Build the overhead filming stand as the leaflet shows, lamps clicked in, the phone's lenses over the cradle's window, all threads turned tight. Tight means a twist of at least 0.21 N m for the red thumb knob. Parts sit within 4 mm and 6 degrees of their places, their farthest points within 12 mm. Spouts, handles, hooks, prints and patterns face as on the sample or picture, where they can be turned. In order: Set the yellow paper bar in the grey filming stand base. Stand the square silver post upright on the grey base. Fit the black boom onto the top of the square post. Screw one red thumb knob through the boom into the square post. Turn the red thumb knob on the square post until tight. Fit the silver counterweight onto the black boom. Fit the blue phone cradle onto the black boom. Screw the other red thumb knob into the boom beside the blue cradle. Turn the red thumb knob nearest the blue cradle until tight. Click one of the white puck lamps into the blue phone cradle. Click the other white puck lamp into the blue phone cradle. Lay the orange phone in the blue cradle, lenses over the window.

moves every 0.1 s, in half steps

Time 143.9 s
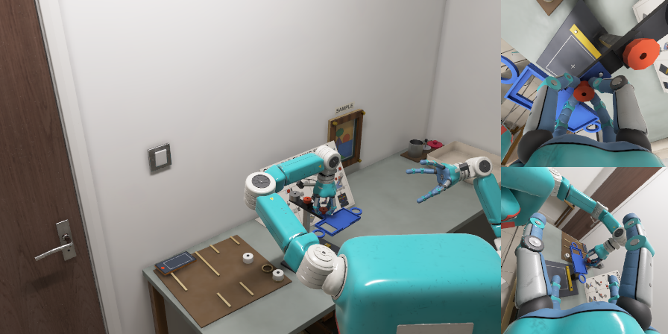C528 R634711617405507471470498595126t500427623i572500623m500572623r428500623e709765595 L560752641499600503439498579022t500517621i518500622m500482622r483500621e502706596

L499498498497608503500
L499498498497608503500
L501498497499608503500
L499498498498610501500
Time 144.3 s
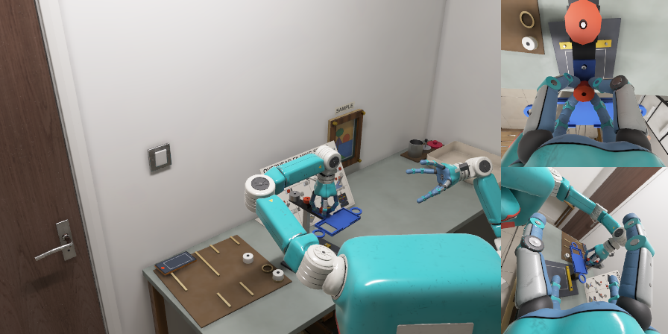C528 R634711617405507471470498595126t500427623i572500623m500572623r428500623e709765595 L560752641499600503516498599022t500517621i518500622m500482622r483500621e502708597

L499498498498610501500e498506501
L500498500499608503500
L501498497499608503500
L501498497497608503500
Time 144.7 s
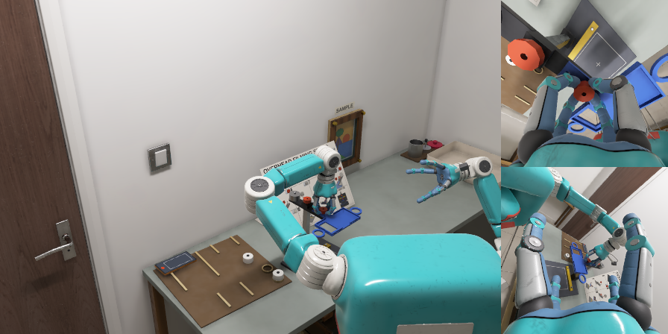C528 R634711617405507471470498595126t500427623i572500623m500572623r428500623e709765595 L560752641499600503584499554022t500517621i518500622m500482622r483500621e502710597

L499498498497608503500
L500498500498610501500
L499498498498610501500
L499498498499608503500
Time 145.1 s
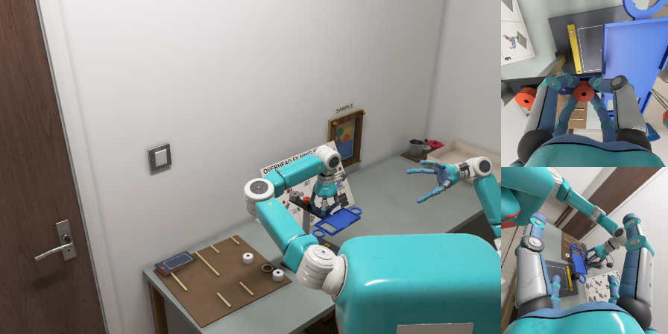C528 R634711617405507471470498595126t500427623i572500623m500572623r428500623e709765595 L559752641500600502597501475022t500517621i518500622m500482622r483500621e502712598

L501498497499608503500
L501498497497610503500
L499498498497610503500
L499498498498608501500
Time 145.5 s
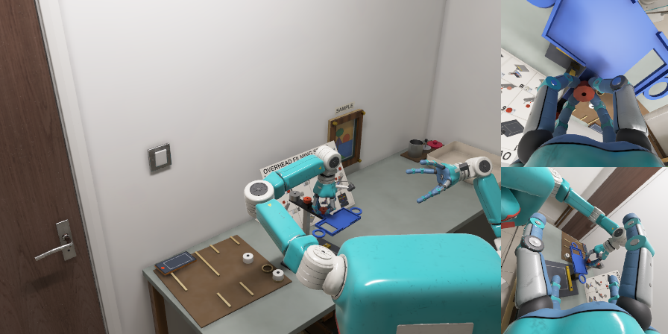C528 R634711617405507471470498595126t500427623i572500623m500572623r428500623e709765595 L559752641499600503548503412022t500517621i518500622m500482622r483500621e502714598

L499498498498608501500
L499498498497608503500
L502498499497608503500e503498501
L502498499499606503500
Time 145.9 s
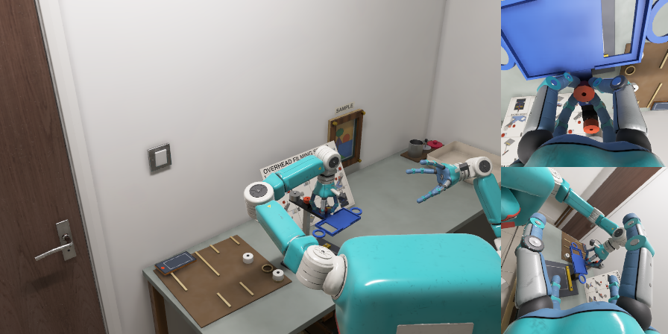C528 R634711617405507471470498595126t500427623i572500623m500572623r428500623e709765595 L560752641499600502468502405022t500517621i518500622m500482622r483500621e502715599

L501498497499592503500
L501498497498570501500
L499496498498538501500
L499496498500512500500
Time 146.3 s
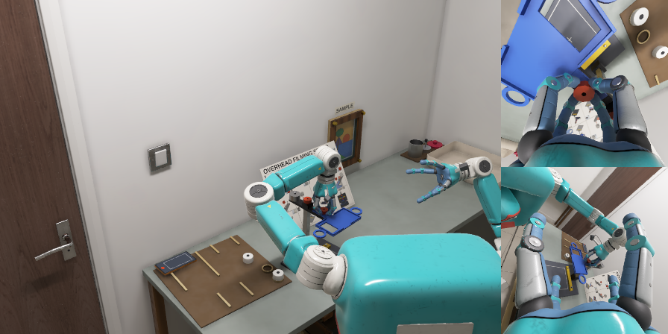C528 R634711617405507471470498595126t500427623i572500623m500572623r428500623e709765595 L560752641500600502425501434022t500517621i518500622m500482622r483500621e502716599

hold
hold
L499496498500498500500t500485491i476501485m500524485r523501486
L499494498500496500500t500495497i491500496m500509496r509500496
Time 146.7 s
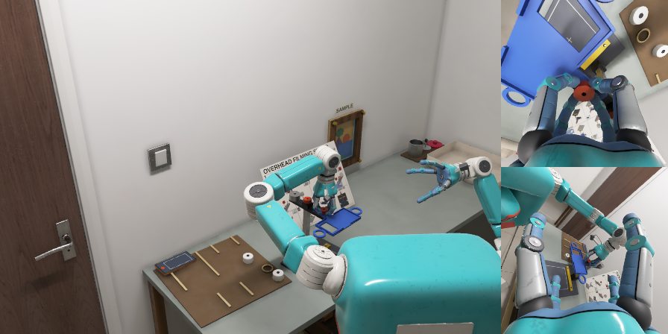C528 R634711617405507471470498595126t500427623i572500623m500572623r428500623e709765595 L559752641500600502425501434022t500517621i518500622m500482622r482500621e502716599

L501494497500494500500t500501500i501500500m500499500r499500500
L501494497500490500500t500502500i502500500m500498500r498500500
L501494497500470500500t500503500i502500500m500497500r497500500
L499496498502444499500t500503500i503500500m500497500r497500500
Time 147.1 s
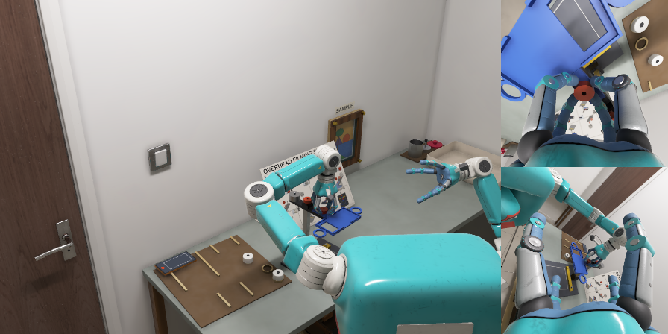C528 R634711617405507471470498595126t500427623i572500623m500572623r428500623e709765595 L560752641499600502438501421029t500521621i521500622m500478622r479500622e502715599

L499496498502418499500t500503500
L499496498502400499500t500501500
L501496497503394497500t500502500i503500500m500498500r497500500
L501498497503392497500t500503501i503500500m500497500
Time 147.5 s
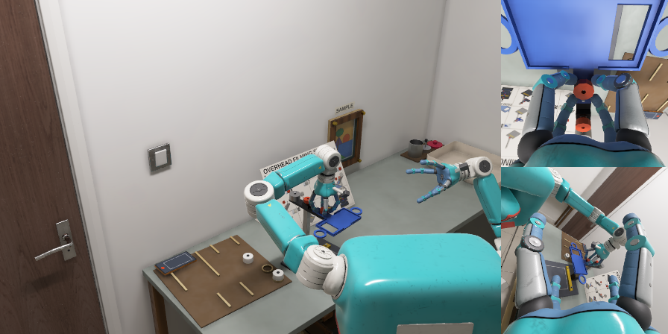C528 R634711617405507471470498595126t500427623i572500623m500572623r428500623e709765595 L560752641500600503508503400034t500523621i524500622m500476622r477500622e502714598

L499498498503392497500i503500501m500497501r496500501
L499498498503392497500t500503501
L499496498501392497500t500502501i502500501
L499496498502392499500i501500500m500499500e501486497
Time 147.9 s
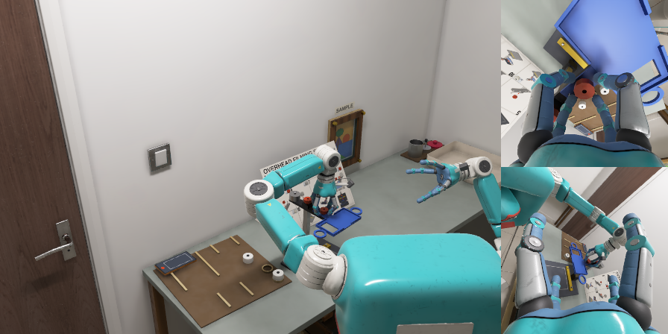C528 R634711617405507471470498595126t500427623i572500623m500572623r428500623e709765595 L559752641500600502578502438040t500527623i527500623m500473623r474500623e502713598

L501498497502392499500
L501496497503390497500
L499496498503392497500
L499496498503394497500
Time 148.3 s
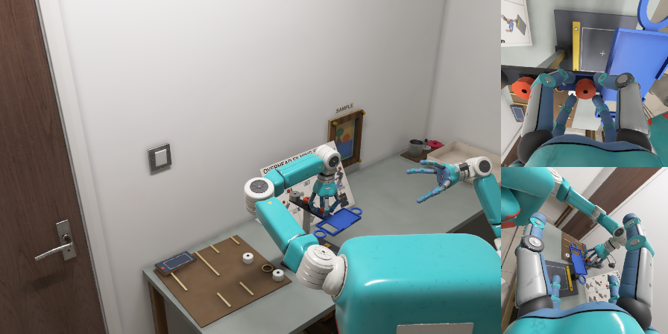C528 R634711617405507471470498595126t500427623i572500623m500572623r428500623e709765595 L559752641500600502599500515041t500527623i527500623m500473623r473500623e502711598

L499498498504392498500
L499498498502392499500
L502498499501392497500e504486498
L502496499503392497500
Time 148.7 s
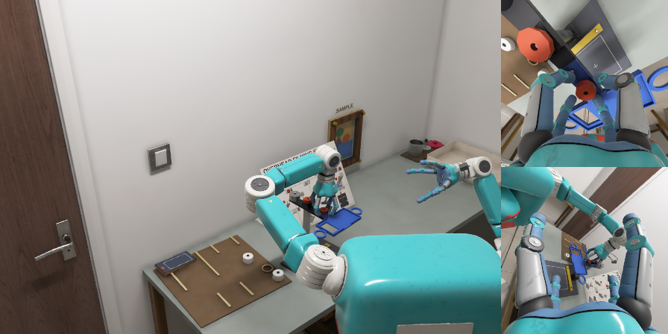C528 R634711617405507471470498595126t500427623i572500623m500572623r428500623e709765595 L560752641499600502556499583041t500527623i527500623m500473623r473500623e502709597

L499496498503392497500
L498498496503392497500
L499498498501390497500
L501496497501390497500
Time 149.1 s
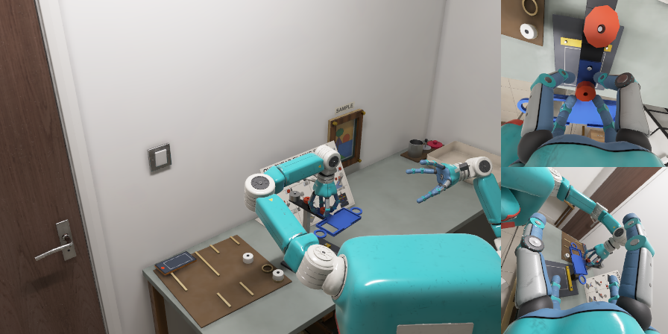C528 R634711617405507471470498595126t500427623i572500623m500572623r428500623e709765595 L560752641500600502477498597041t500527623i527500623m500473623r473500623e502707596

L501496497502392499500
L499496498502392499500
L499498498503392497500e500486496
L499498498503392497500
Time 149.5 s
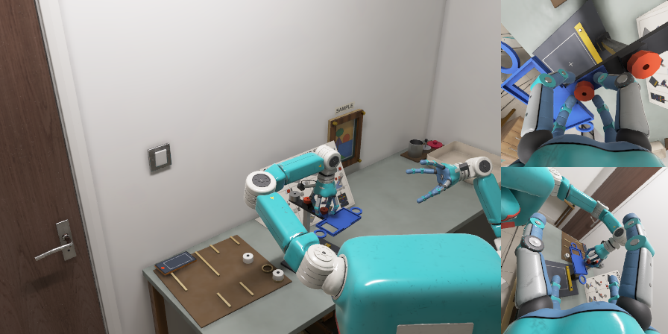C528 R634711617405507471470498595126t500427623i572500623m500572623r428500623e709765595 L559752641500600503413498550040t500527623i527500623m500473623r473500623e502704596

L499496498503392497500t500501500
L500496500502394499500
L501496497502410499500
L501498497501430497500
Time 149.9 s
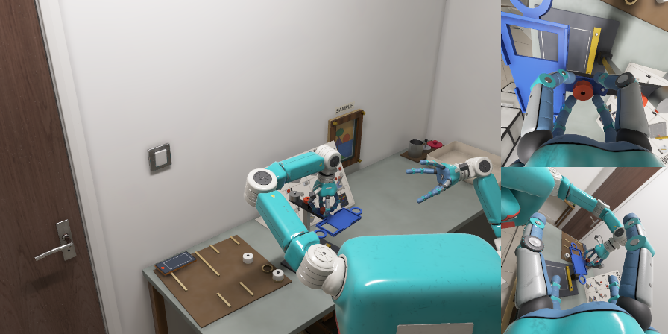C528 R634711617405507471470498595126t500427623i572500623m500572623r428500623e709765595 L560752641499600503402500480041t500527623i527500623m500473623r473500623e503702595

L499498498501460497500
hold
hold
L501496497500504500500t500496500i496500500m500504500r504500500
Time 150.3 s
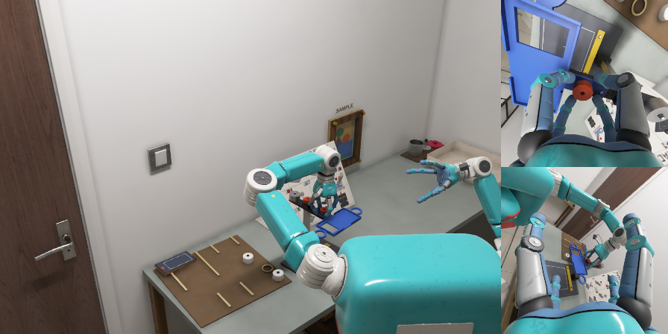C528 R634711617405507471470498595126t500427623i572500623m500572623r428500623e709765595 L559752641500600503405501469041t500527623i527500623m500473623r473500623e503701595

L501498497500510500500t500488500i488500500m500512500r511500500
L501498497499530503500r511500500
L499500498499556503500t500495498i493500497m500507497r507500497
L499500498498580501500t500487492i479500487m500522487r521500488
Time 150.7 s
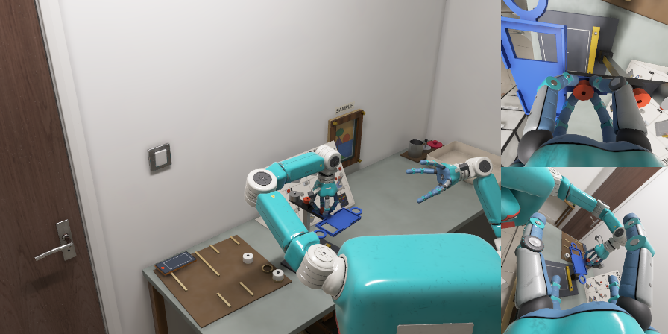C528 R634711617405507471470498595126t500427623i572500623m500572623r428500623e709765595 L560752641499600503400499500026t500519623i520500623m500479623r481500623e503702595

L499500498498596501500t500476483i464500472m500536472r534500473e498506501
L499500498499604503500t500478486i467500476m500533476r532500477
L501498497499606503500t500481488i468500478m500533477r529500480
L501498497499606503500i468500477
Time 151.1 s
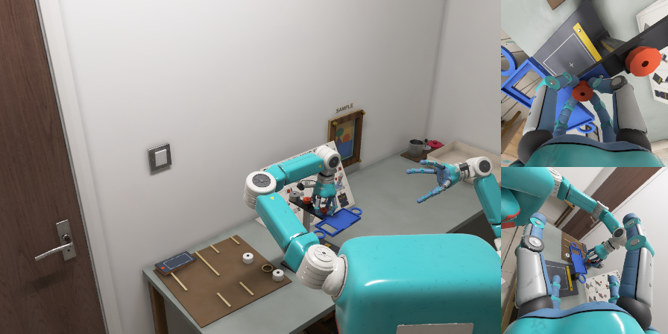C528 R634711617405507471470498595126t500427623i572500623m500572623r428500623e709765596 L560752641500600502429498570023t500516621i519500622m500480622r484500621e502704596

L501500497499606503500
L501500497499606503500
L499500498499606503500
L499502498499606503500t500479486i464500473m501536472r531500477
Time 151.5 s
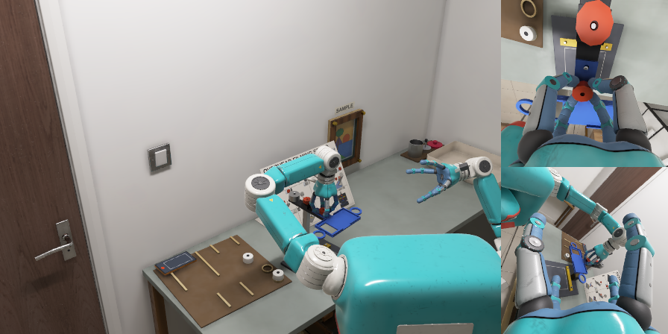C528 R634711617405507471470498595126t500427623i572500623m500572623r428500623e709765596 L560753641499600503501497600023t500516621i519500622m500480622r484500621e502707597

L499502498499606503500t500476483i461500468m501539467r535500472
L497502499499604503500t500474480i459500463m501542462r537499467
L497504499499604503500m501542462
L499504498496606502500t500475481m501542462r536499468
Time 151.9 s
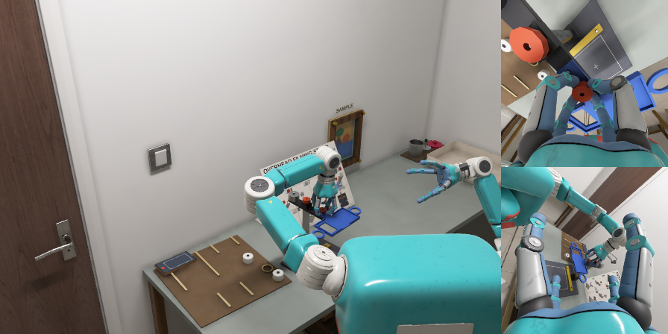C528 R634711617405507471470498595126t500427623i572500623m500572623r428500623e709765596 L560753640499600503573499569022t500515620i519500621m500480622r484500620e502710597

L500506500496606502500i459499463m501542462r536499468
L498506501498604501500e498506501
L497506499498606501500
L497506499499606503500i459499464m501541463r536499468
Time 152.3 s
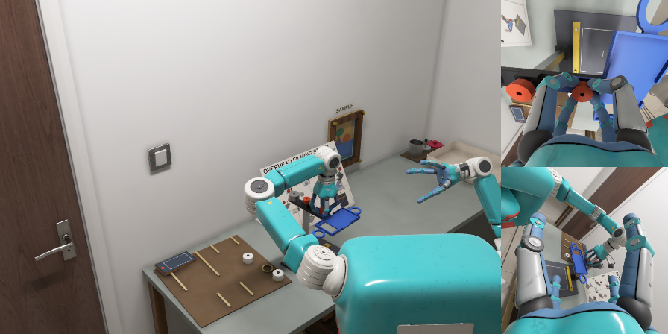C528 R634711617405507471470498595126t500427623i572500623m500572623r428500623e709765595 L560753640499600503600501495022t500515620i519500621m500480622r484500620e502711597

L498506501497606503500t500475482i459499464m501541463r536499468
L498506501496604502500i459499464m501541463r536499468
L497506499496606502500i459499463m502541463r536499468
L497506499496606502500i459499463m502541463r536499468
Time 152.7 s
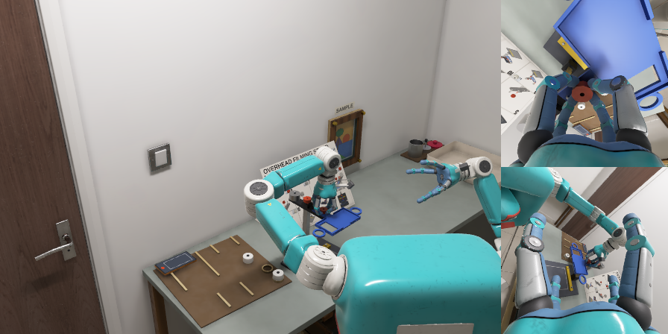C528 R634711617405507471470498595126t500427623i572500623m500572623r428500623e709765595 L560753640499600503566503425022t500515620i519500621m500480622r484500620e502713598

L500506500496602502500i459499463m502541463r536498469
L500506500497588503500i459499463m502541463r536498469
L497506499497568503500i459499462m502541463r536498469
L497506499498540501500i458498462m502541463r536498469
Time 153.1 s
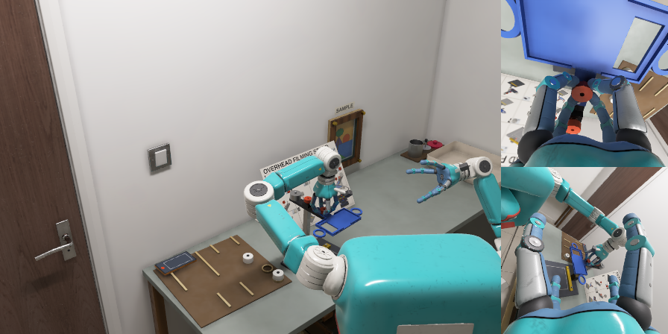C528 R634711617405507471470498595126t500427623i572500623m500572623r428500623e709765596 L560753641499600503514503401022t500515620i519500621m500480622r484500620e502714598

Lt501476482i459498462m502541463r536498469
Li459498463m502541463r536498469
Li459498462m502541462r536498469
Lt501476483i458498462m502541463r536498470
L500506500498508501500t501476483i458498462m502541462r536498469
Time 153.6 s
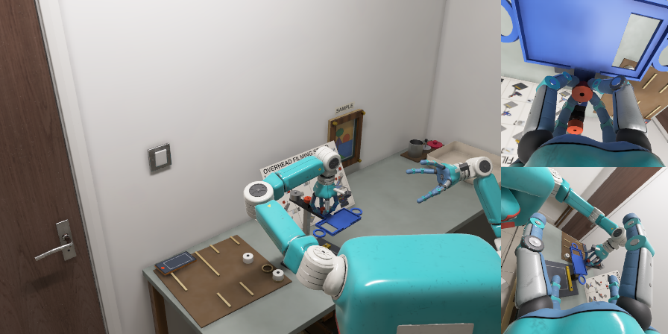C528 R634711617405507471470498595126t500427623i572500623m500572623r428500623e709765596 L559753641500600504512504401022t500515620i519500621m500480622r484500620e502715598

L500506500496536502500t501476483i459498462m502541462r536498469
L500506500496562502500t501476483i459498462m502541462r535498469
L499506498498548501500t501476483i459498462m502541462r535498469
L499506498498520501500t501476483i458498461m502541463r536498470
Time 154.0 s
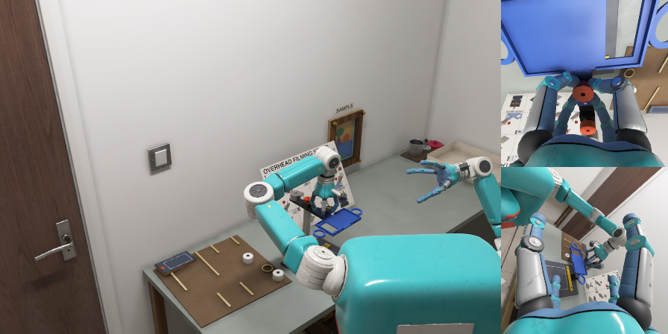C528 R634711617405507471470498595126t500427623i572500623m500572623r428500623e709765596 L560753641500600503482503402022t500516620i518500621m500481621r483500620e502715598

Lt501475482i459498462m502541462r537498469
Lt501475482i460498462m502541462r537498469
Lt501475482i460498462m502541462r537498469
L501504497500506500500t501475482i459498462m502541462r537498469
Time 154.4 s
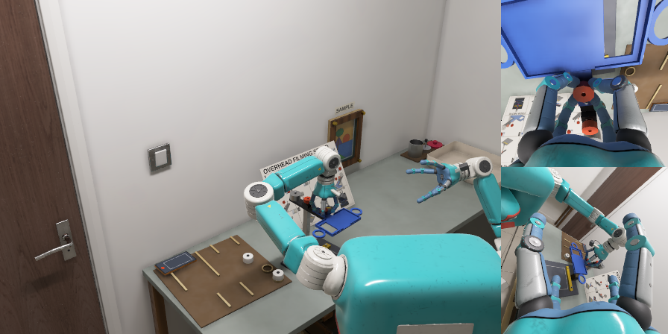C528 R634711617405507471470498595126t500427623i572500623m500572623r428500623e709765596 L559753641499600503480503402022t500517620i518500621m500482621r483500621e502715598

L501504497498532501500t501475482i459498462m502541462r537498469
L500504500498554501500t501475482i460498462m502541462r537498469
L500506500498540501500t501475482i460498462m502540462r537498469
Lt501475482i460498462m502540462r537498469
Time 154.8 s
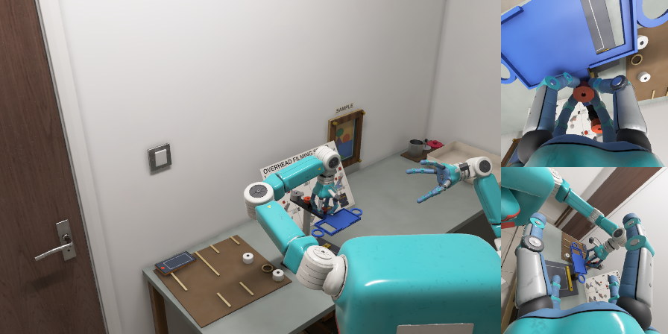C528 R634711617405507471470498595126t500427623i572500623m500572623r428500623e709765596 L559753641499600502456502410021t500516620i518500620m500482621r483500621e502716599

L502506499500506500500t501475482i460498462m502540462r537498469
Lt501475482i460498463m502540463r537498469
Lt501475482i460498463m502540463r537498469
Lt501475482i460498463m502540463r537498469
Lt501475482i460498462m502540462r537498469
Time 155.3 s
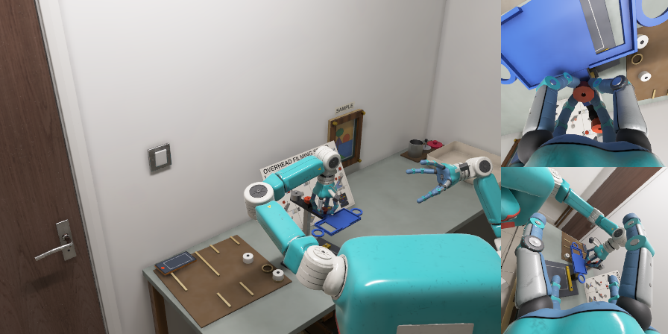C528 R634711617405507471470498595126t500427623i572500623m500572623r428500623e709765596 L559753641499600503456502410021t500516620i518500620m500482621r483500621e502716599

L502504499500500500500t500486493i475499485m502525485r522499488
L504500500500494500500t500499500i499500500m500501500r501500500
L507498501500488500500t500501500i501500500m500499500r499500500
L508494503500486500500t500502500i502500500m500498500r498500500
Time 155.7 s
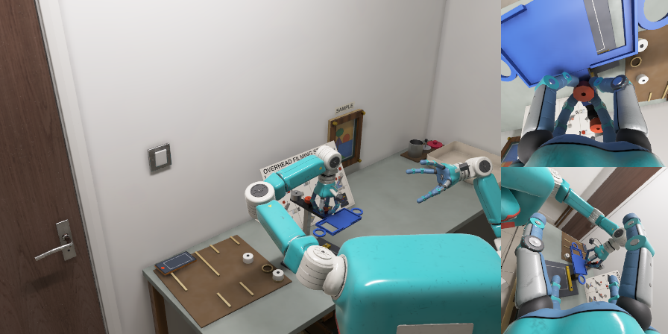C528 R634711617405507471470498595126t500427623i572500623m500572623r428500623e709765596 L560752641499600502462502407026t500519621i520500622m500479622r481500622e503715599

L505490502502490499500t500503499i502500499m500498499r498500499
L504488498502496499500t500509500i508500500m500492500r491500500
L501478497t500517501i516500501m500483501r482500501
L499462498502498499500t500515502i515500502m500485502e502470495
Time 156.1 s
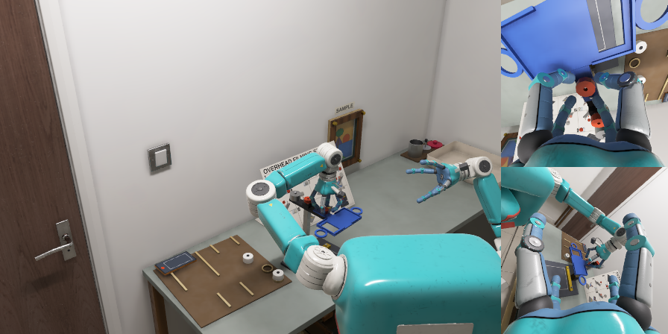C528 R634711617405507471470498595126t500427623i572500623m500572623r428500623e709765596 L561749641499600503465502406049t500531622i530500622m500469622r470500622e504714599

L492456497508494498500t500510501i511500501r489500501e488458483
L479460497517486494500t500505501i506500501r495500501e467462471
L464472494525482493500m500498500e448482462
L453480493529478491500
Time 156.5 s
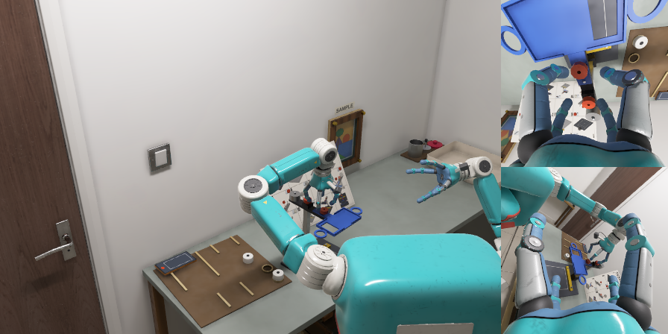C528 R634711617405507471470498595126t500427623i572500623m500572623r428500623e709765595 L555742641502598518476518404063t500538623i538500623m500462623r462500623e498707594

L441492492527476492500m500499500r499500500
L427506494523472494500
L417524496517468494500
L413544498511466495500
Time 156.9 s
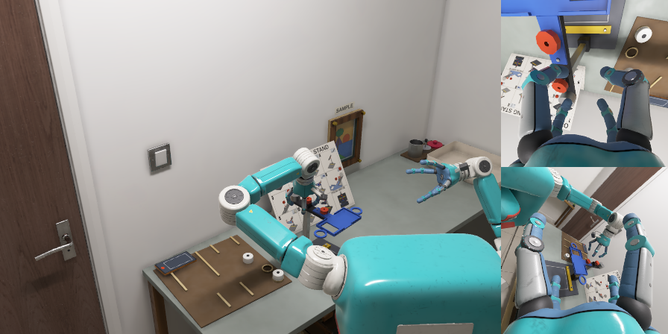C528 R634711617405507471470498595126t500427623i572500623m500572623r428500623e709765595 L539745641501594534499534406063t500538623i538500623m500462623r461500623e483708582

L415558502505466496500
L418566503503468497500
L420570503502468495500
L423570504502468495500
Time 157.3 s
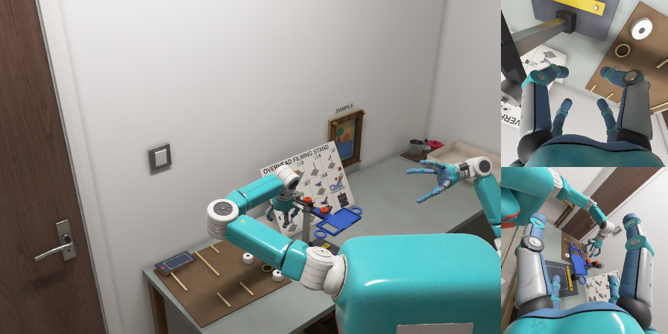C528 R634711617405507471470498595126t500427623i572500623m500572623r428500623e709765595 L520761642496594535525535410063t500538623i538500623m500462623r461500623e474714571

L423572504500468496500
L425574504498468495500
L427574505493468494500
L430574506488470492500
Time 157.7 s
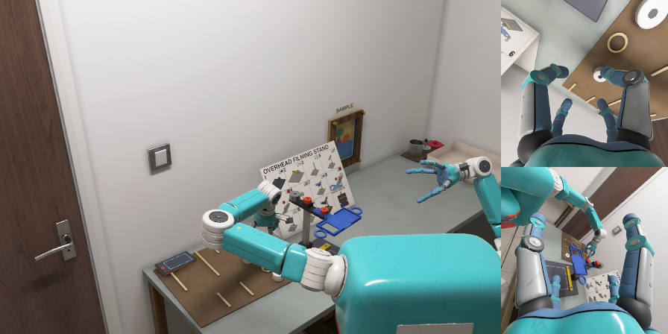C528 R634711617405507471470498595126t500427623i572500623m500572623r428500623e709765595 L504778643492595530547530417063t500538623i538500623m500462623r461500623e470719566

L438570504482472490500
L447564504477474488500
L460556503475478489500
L470548503475482489500
